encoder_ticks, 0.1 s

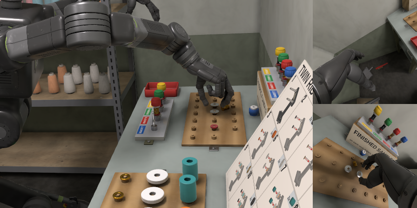R joints 122 41 -123 96 -117 61 -95, 624 -251 49, 4 -2 -100, 94 -35 4, 34, tips 15 23 124, 24 71 125, 7 71 125, -10 40 66, -21 40 59. L joints 96 61 -55 123 73 -98 55, 468 252 196, 0 0 -100, -100 0 0, 96, tips 15 12 123, 21 -106 124, 4 -106 125, -13 -107 122, -28 -104 102. Torso joints 178. Base. Camera 363 -1309 508, 8 92 -39, 99 -12 -7
3431,2515,652,3136,721,2747,969,34,15,23,124,24,71,125,7,71,125,-10,40,66,-21,40,59,3137,2738,1426,3443,2880,928,2670,96,15,12,123,21,-106,124,4,-106,125,-13,-107,122,-28,-104,102,178,0,0,2048

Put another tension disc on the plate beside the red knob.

3418,2514,649,3136,708,2741,981,33,15,23,124,24,72,125,7,71,126,-10,40,66,-21,40,59,3137,2738,1426,3443,2880,928,2670,96,15,12,123,21,-106,124,4,-106,125,-13,-107,122,-28,-104,102,178,0,0,2048
